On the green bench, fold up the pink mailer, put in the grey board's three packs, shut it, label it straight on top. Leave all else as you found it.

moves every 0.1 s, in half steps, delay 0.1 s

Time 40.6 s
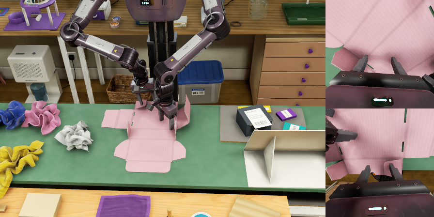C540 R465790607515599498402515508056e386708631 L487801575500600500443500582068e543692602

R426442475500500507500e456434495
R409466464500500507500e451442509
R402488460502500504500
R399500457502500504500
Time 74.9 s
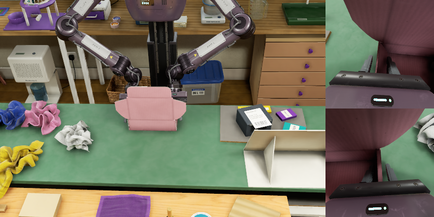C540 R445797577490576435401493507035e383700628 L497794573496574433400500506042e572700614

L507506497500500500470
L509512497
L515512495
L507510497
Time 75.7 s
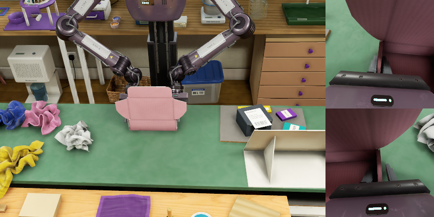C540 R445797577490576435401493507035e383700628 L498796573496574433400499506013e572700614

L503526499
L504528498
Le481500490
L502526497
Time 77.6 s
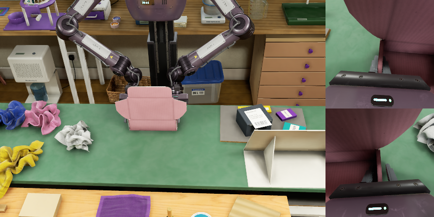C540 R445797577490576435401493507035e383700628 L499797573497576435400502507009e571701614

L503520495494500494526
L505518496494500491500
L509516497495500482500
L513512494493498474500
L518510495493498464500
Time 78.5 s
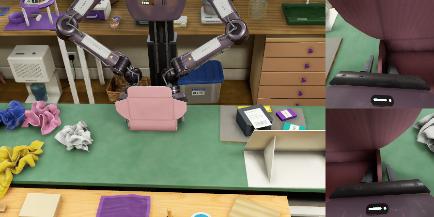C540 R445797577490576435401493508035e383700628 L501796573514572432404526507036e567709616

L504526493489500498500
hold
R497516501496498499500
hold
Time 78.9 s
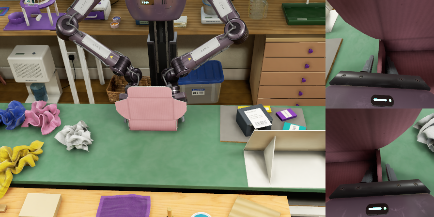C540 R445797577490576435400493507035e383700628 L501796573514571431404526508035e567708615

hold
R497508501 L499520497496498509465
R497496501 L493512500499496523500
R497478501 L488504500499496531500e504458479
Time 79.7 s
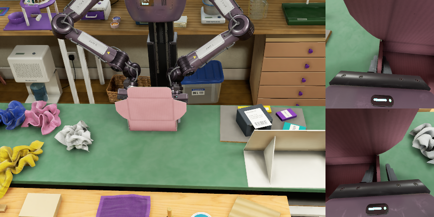C540 R445786576490574434400493506035e378697631 L498796573496574433400501506009e571699613

R494436498512472508500e470464513 L499498502499500502500
R483442496517460511500 L499498494
R477450495519454515500 L497498486
R476456493521450516500 L497498476
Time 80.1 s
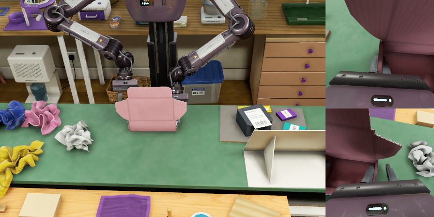C540 R442774575500580440403487482035e372690634 L498796572496574433400500506009e571699613

R476458493522450514500 L496498469
R474456495522450514500 L498498470
R473458497522450514500e492452502 L498500474
R474458495522450514500e502456494 L500500486e492498495
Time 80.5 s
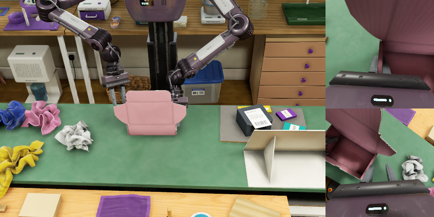C540 R436765574511589456419482444035e366680637 L498796565496574433400500506009e570700613

R476458493521450516500
R477462487521450516500
R478466478522450517500
R483472467523450515500
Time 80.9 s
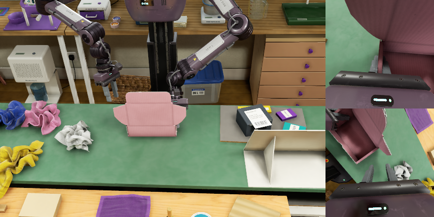C540 R431756571513596476449486415035e367671636 L498796564496574433400500506009e569699612

R486478460522450514500e562470443
R487480458519452515500e575456441
R488482463516458513500e577456448
R493486478509476508500e553478468
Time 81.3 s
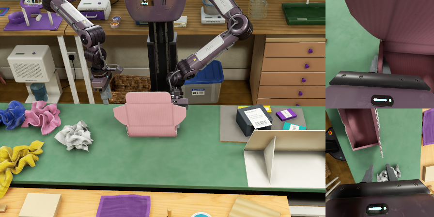C540 R427751562507600496485497401035e379663624 L498796563496574433400500506009e569699612

hold
hold
R498502503500500500500
hold
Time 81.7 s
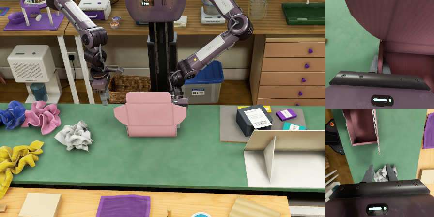C540 R427750560505600499492500400035e385660621 L498796564496574433400500506009e569699612

R501500503
hold
B499505497
B498514491
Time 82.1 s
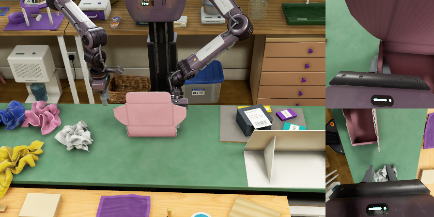C540 R426750560505600500492500400035e385660621 L498796563496574433400500506009e569699612

B496525484
B494534478
B493543474
B492550470
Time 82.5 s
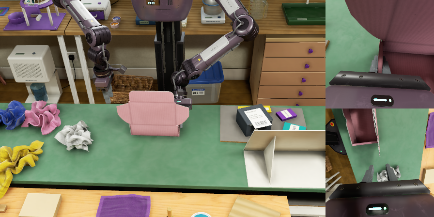C540 R431750564505600499486500401035e392660626 L502796564492574433401500512009e576699609

B492555466
B492558462
B491561460
B491562460
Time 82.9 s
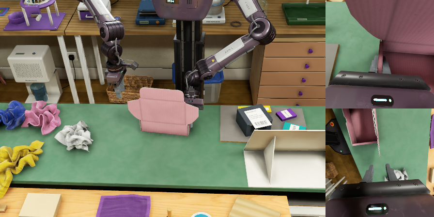C540 R442750571505600499475500403035e409660637 L513796563485574435403500523009e590699601

B491561462
B491559463
B492555466
B493549469
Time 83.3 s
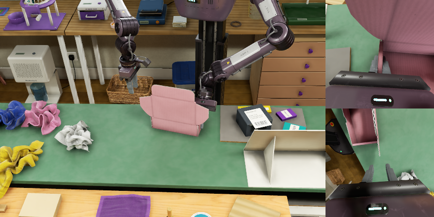C540 R457750579505600498463500407035e435660649 L526796561477574437406500535009e609699587

B494541473
B494533478
B496524485
B497515491
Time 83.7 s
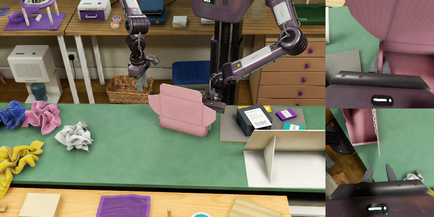C540 R464750581505600498457500410035e445660653 L532796559472574439409500541009e615699580

hold
hold
hold
hold
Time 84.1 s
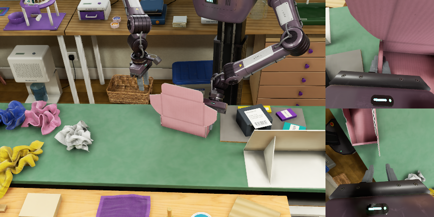C540 R465750582505600498456500410035e449660654 L533796559472574439409500542009e617699579

hold
hold
hold
hold
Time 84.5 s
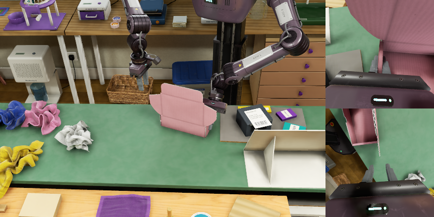C540 R465750582505600498456500410035e448660654 L533796559472574439409500542009e617699579

hold
L501500503500500500540
L502502501500500500540
L502502501500500500540
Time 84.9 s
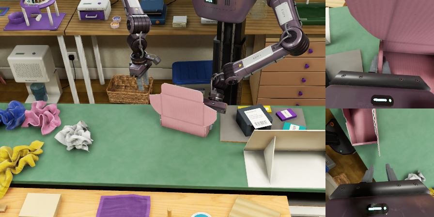C540 R465750582505600498456500410035e449660654 L533796559472574439409500542009e617699579

L503496502500500500540
L508470505498500499540
L515438510500500500540
L537426510507500497540e558476502
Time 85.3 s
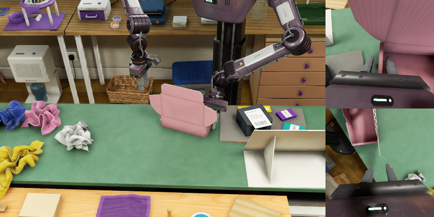C540 R465750582505600498456500410035e449660654 L534792560472575439409500542043e619699579

L560430504514500493540e569474507
L578448494524500489540e571472513
L595468486532500485540e567466515
L602476483535498483533e561462514
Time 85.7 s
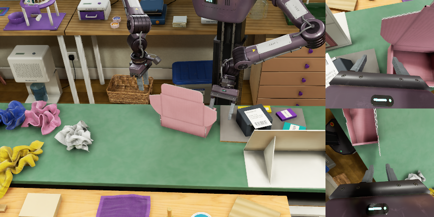C540 R465750582505600498456500410035e449660654 L551778559478586453410500543089e638690581

L604480484535498483500e555462515
L605482486534500484500
L606486488530500487500
L605492490524498489500
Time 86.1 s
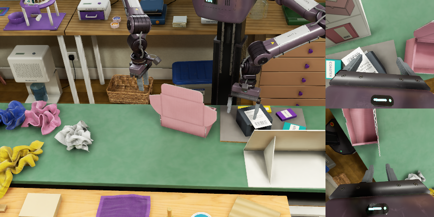C540 R465750582505600498456500410035e449660654 L571774556487596474409500542108e648684585

L605500490518498490500
L605508493514500493500
L604512494511500495500
L603512493508500496500
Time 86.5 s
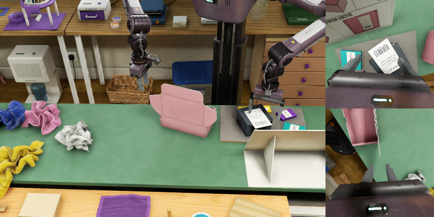C540 R465750582505600498456500410035e449660654 L594775554493599487409499542109e660680593

L601512495508500496500
L601514495509500494500
L596520496509500494500
L569536497511500495500
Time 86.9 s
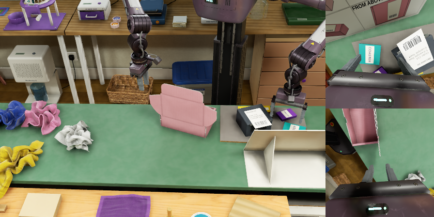C540 R465750582505600498456500410035e449660654 L617779552497600493409500542109e668677602

L539546499512500493500
L514532500508500496500
L502510501
Le494494491
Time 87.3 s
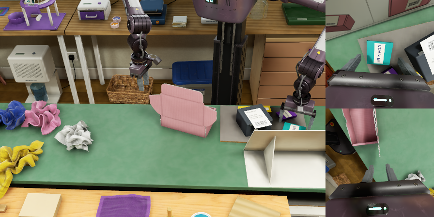C540 R465750581505600498456500410035e449660654 L625786551500600500409500542109e667679600

hold
hold
hold
hold
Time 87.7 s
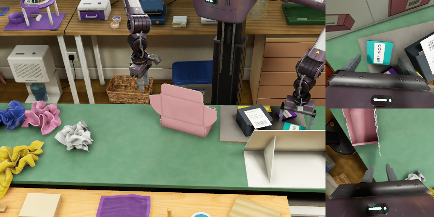C540 R465750582505600498456500410035e449660654 L625786552500600500409500542109e667678600

hold
hold
L498496506
L498496506
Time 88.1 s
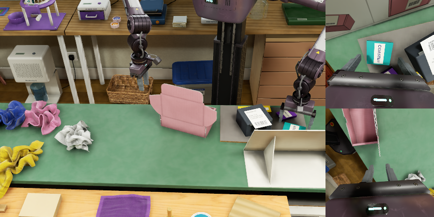C540 R465750582505600498456500410035e449660654 L625786552500600500409500542109e667678600

hold
hold
L501518503
L502538504
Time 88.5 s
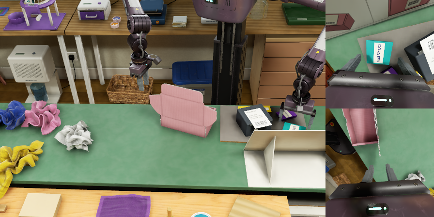C540 R465750582505600498456500410035e449660654 L625787552500600500409500542109e667678600

L502546504
L502542504
L501530503
L499518502
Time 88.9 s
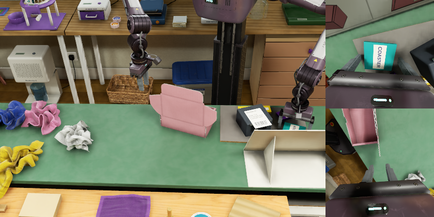C540 R465750582505600498456500410035e449660654 L625797552500600500409500542109e664682597

L498510503
hold
L501500503
hold
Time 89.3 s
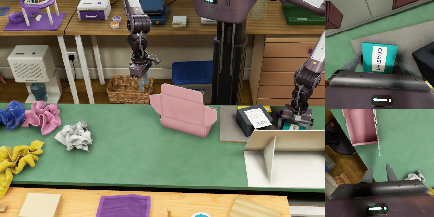C540 R465750582505600498456500410035e449660654 L625799552500600500409500542109e663682597

hold
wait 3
R500496507
hold
R499498504
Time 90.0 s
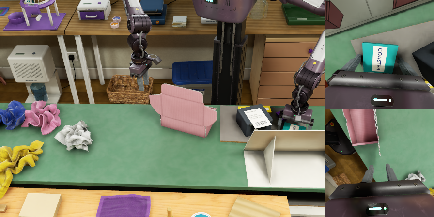C540 R465750582505600498456500410035e448660654 L625799552500600500409500542109e663682597

hold
hold
L499498502501500498496
hold
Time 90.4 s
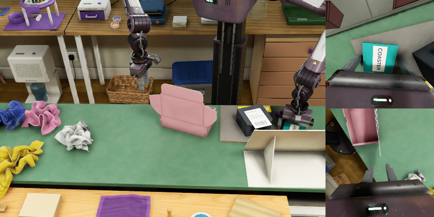C540 R465750582505600498456500410035e448660654 L625799552500600500409500542109e663682597

hold
hold
hold
L498498503499500502496
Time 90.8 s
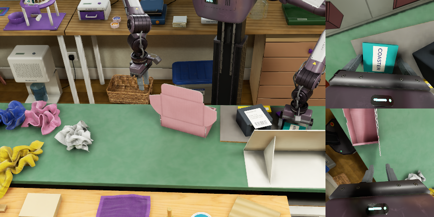C540 R465750582505600498456500410035e448660654 L625799552500600501409500542105e663683597

hold
L501498503500500500496
hold
L499496502498500499496
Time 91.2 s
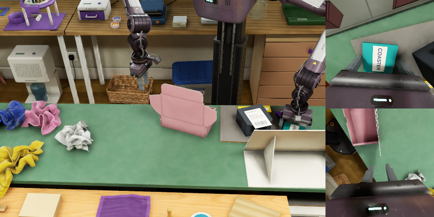C540 R465750582505600498456500410035e448660654 L625799552500600500409500542097e663683597

hold
L499498502500500500496
hold
L501498503500500500496
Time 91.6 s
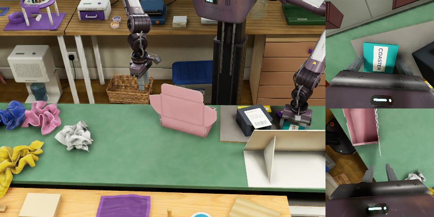C540 R465750582505600498456500410035e448660654 L625799552500600500409500542090e663683597

hold
L501498503500500500496
L501482503
L502454501500500500505
L498426506
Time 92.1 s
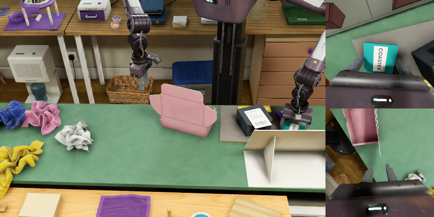C540 R465750582505600498456500410035e448660654 L625796552500600500409500542089e664682597

L493406517
L469414525
L432448527
L403476524
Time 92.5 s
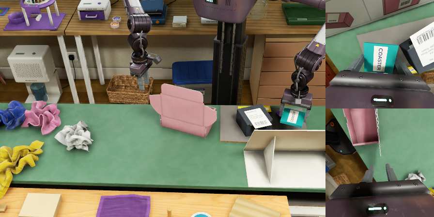C540 R465750582505600498456500410035e448660654 L621779556500600500409500542089e669677603

L392488522
L392490522e444514447
L395490524e435514445
L395490524e431514448
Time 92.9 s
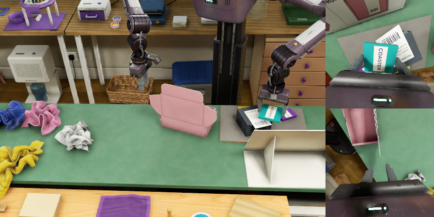C540 R465750582505600498456500410035e448660654 L597776560500600500409500542089e660680593

L394492526
L394490523
L394492523e408502454
L394494523e400496458
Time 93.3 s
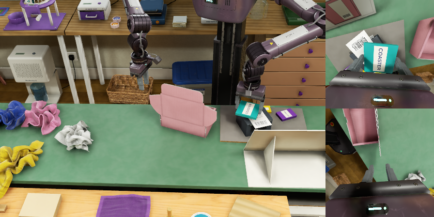C540 R465750582505600498456500410035e448660654 L571774566500600500409500542089e639683580

L394498526e396494465
L398502528e395496474
L396502527e394500483
L396504527
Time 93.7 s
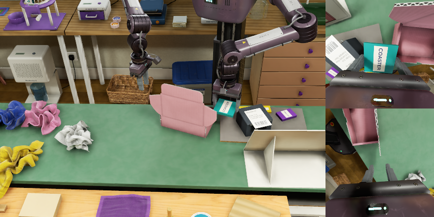C540 R465750582505600498456500410035e448660654 L550775570501600500409500542089e622682575

L398506528
L398508528
L399508527
L412522524
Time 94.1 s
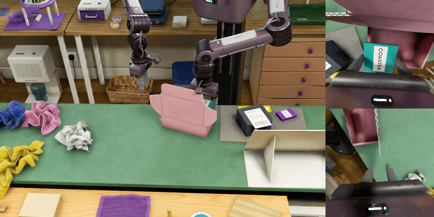C540 R465750582505600498456500410035e448660654 L524777576501600500409500542089e593685576

L437550519e425524527
L463572509e445538529
L481580504
L493574503
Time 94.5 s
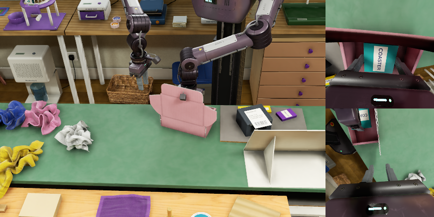C540 R465750582505600498456500410035e448660654 L513789579501600500409501542089e582690581

L499558502
L502534501
L504512501
L503502502
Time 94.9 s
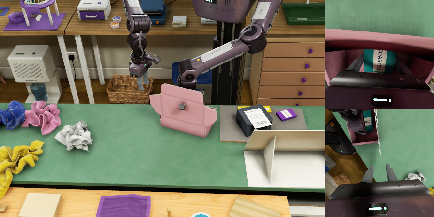C540 R465750582505600498456500410035e448660654 L512800579500600500409500542089e578697585

hold
hold
L504502501500498500514
hold
L507502500
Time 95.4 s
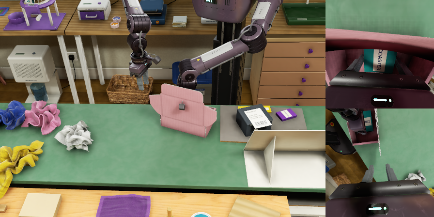C540 R465750582505600498456500410035e448660654 L512800579500600500409500542089e578698585

L509494501500502500500
L511466505500508500500
L516436508500512500500
L521414512500516500500
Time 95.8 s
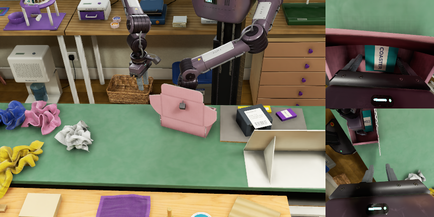C540 R465750582505600498456500410035e448660654 L513798579501600500410500544103e580696583

L528408511500520500500e532448473
L549422501500526500500
L573444488500530500500e564450472
L589468477501532498500e575456477
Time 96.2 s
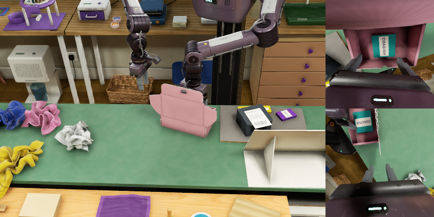C540 R465750582505600498456500410035e448660654 L522778580500600499420500560103e594683575

L596486470501532498500e582468485
L599494469502530501500e585478491
L599496469500530500500e588482498
L598496471500530500500e586484504
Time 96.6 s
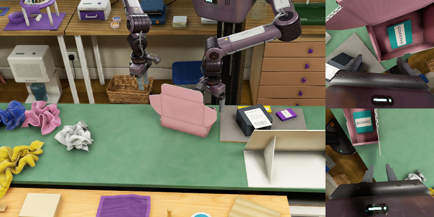C540 R465750582505600498456500410035e448660654 L540775574500600500434500576103e609678573

L599494474500530500500e584482510
L599492488500532500500
L599490506500532500500
L594492531501530498500
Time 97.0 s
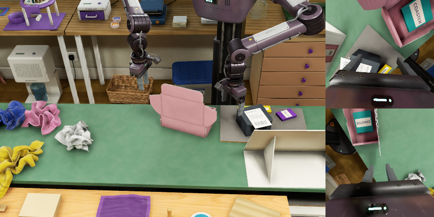C540 R465750582505600498456500410035e448660654 L565774569500600500457500590103e635673577

L590490549499528497500
L584488558498528499500
L582488561500526500500
L582488561500526500500
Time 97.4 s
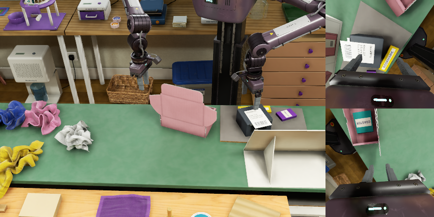C540 R465750582505600498456500410035e448660654 L585771580500600500478500598103e655673588

L577494558500526500500
L557516545501526498500
L535536528501526498500
L516528513501516498500
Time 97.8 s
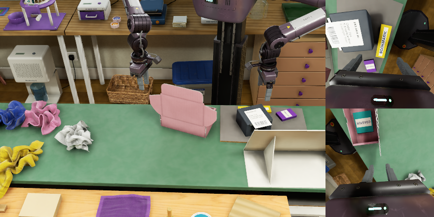C540 R466750582505600498456500410035e448660654 L599773591500600500498500600103e666674599

L504510505500506500500
hold
hold
L501498503
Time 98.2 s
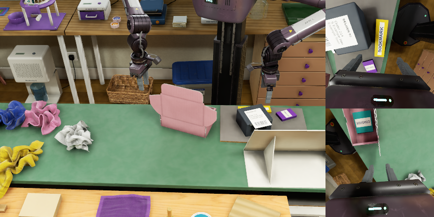C540 R465750582505600498456500410035e449660654 L601776591500600500504500600103e667674600

hold
hold
hold
L499522502500498500460
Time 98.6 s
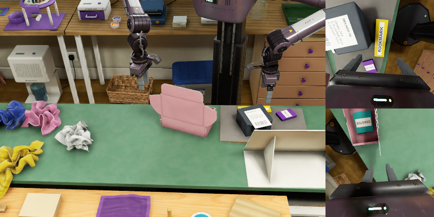C540 R465750582505600498456500410035e448660654 L601776591500600500504500600103e667674600

L502546501
L502558501
L501560503
L501560503
